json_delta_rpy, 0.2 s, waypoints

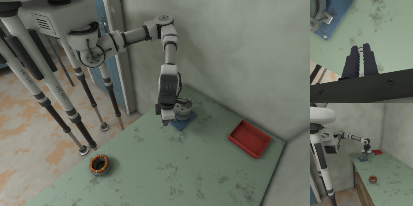R 632 -46 84, 1 0 -100, 54 -84 1, 9. Base. Camera 751 -406 624, -29 61 -74, 90 44 1

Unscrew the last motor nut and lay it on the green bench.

{"arm": {"position": {"x": -6.1, "y": -18.4, "z": -19.4}, "rotation": {"roll": 0.2, "pitch": -0.1, "yaw": -23.1}, "grip": 0.06}, "base": {"forward": 0.1, "left": -0.1, "turn_left": 0.0}}
